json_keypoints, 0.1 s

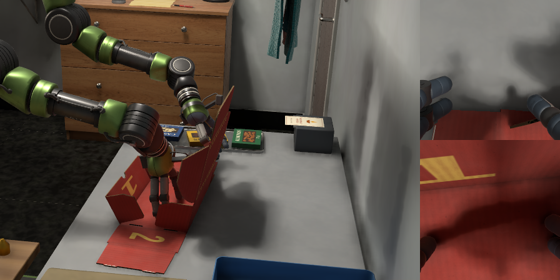R 534 -157 799, 24 -4 -97, -9 -100 2, 105, tips 0 -61 145, 12 60 147, -12 63 145. L 611 88 844, 57 -15 -81, -7 -99 14, 71, tips 0 44 145, 12 -44 146, -12 -44 147. Camera 769 -1384 1486, -11 92 -38, 99 14 3
{"right": {"points": [504.7, -152.2, 915.7, 539.3, -94.8, 798.1, 528.6, -219.5, 800.6], "thumb": [0.0, -61.0, 145.1], "index": [11.5, 59.9, 146.9], "middle": [-11.5, 62.6, 145.3]}, "left": {"points": [542.9, 106.7, 940.9, 608.4, 43.4, 850.5, 614.4, 133.5, 837.7], "thumb": [0.0, 44.5, 145.4], "index": [11.5, -44.0, 146.5], "middle": [-11.5, -43.7, 146.7]}}

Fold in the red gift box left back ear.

{"right": {"points": [502.8, -152.9, 899.2, 537.1, -96.9, 781.4, 525.9, -219.8, 784.4], "thumb": [0.0, -60.7, 145.9], "index": [11.5, 59.6, 146.8], "middle": [-11.5, 59.9, 147.1]}, "left": {"points": [520.7, 75.9, 941.4, 588.1, 11.9, 852.5, 594.4, 103.5, 839.6], "thumb": [0.0, 45.5, 145.4], "index": [11.5, -44.1, 146.4], "middle": [-11.5, -44.4, 146.7]}}
